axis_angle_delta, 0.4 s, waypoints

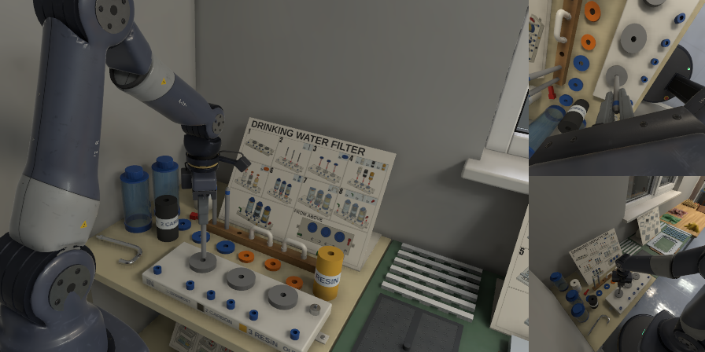R 441 8 162, 0 0 -100, -76 -65 0, 11. Base. Camera -217 -490 686, 79 42 -45, 50 -87 6

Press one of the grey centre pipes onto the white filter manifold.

position: 0.0 0.2 -0.5; rotation: 0.30 -0.94 0.16 0.1; gripper: 0.0
base: 0.0 0.0 0.0
